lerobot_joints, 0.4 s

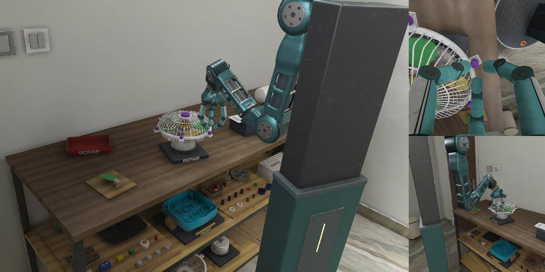R joints -26 -1 126 -28 -95 -144, 384 91 988, 0 0 -100, -94 34 0, 22, tips 0 -19 152, 17 10 152, -17 10 152. Torso joints 804. Base. Camera -706 627 1530, 81 -38 -44, -39 -92 7
{"j1.pos": -25.9, "j2.pos": -0.7, "j3.pos": 126.0, "j4.pos": -27.7, "j5.pos": -94.6, "j6.pos": -144.1, "grip.pos": 15, "thumb_x.pos": 0.0, "thumb_y.pos": -19.3, "thumb_z.pos": 152.4, "index_x.pos": 16.6, "index_y.pos": 9.6, "index_z.pos": 152.0, "middle_x.pos": -16.6, "middle_y.pos": 9.6, "middle_z.pos": 152.0, "t1.pos": 803.8, "forward.pos": 0.0, "left.pos": 0.0, "turn_left.pos": 0.0}

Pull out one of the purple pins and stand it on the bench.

{"j1.pos": -26.3, "j2.pos": -1.4, "j3.pos": 123.0, "j4.pos": -27.8, "j5.pos": -91.4, "j6.pos": -142.1, "grip.pos": 15, "thumb_x.pos": 0.0, "thumb_y.pos": -19.6, "thumb_z.pos": 152.4, "index_x.pos": 17.2, "index_y.pos": 10.1, "index_z.pos": 152.7, "middle_x.pos": -17.1, "middle_y.pos": 10.1, "middle_z.pos": 152.7, "t1.pos": 803.9, "forward.pos": 0.0, "left.pos": 0.0, "turn_left.pos": 0.0}
